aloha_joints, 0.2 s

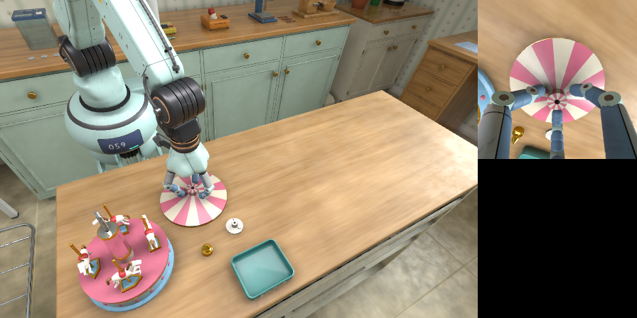R joints -17 23 103 -4 44 -70, 449 143 42, 1 0 -100, 0 100 0, 43, tips 0 -29 147, 26 15 147, -26 15 147. Torso joints 225. Base. Camera 842 59 548, -62 33 -71, 45 89 3
[-0.299, 0.406, 1.794, -0.071, 0.773, -1.223, 0.30, 0.000, -0.029, 0.147, 0.026, 0.015, 0.147, -0.026, 0.015, 0.147, 0.225, 0.000, 0.000, 0.000]

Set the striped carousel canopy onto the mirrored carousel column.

[-0.299, 0.405, 1.794, -0.071, 0.773, -1.224, 0.24, 0.000, -0.023, 0.147, 0.022, 0.012, 0.147, -0.022, 0.013, 0.147, 0.225, 0.000, 0.000, 0.000]
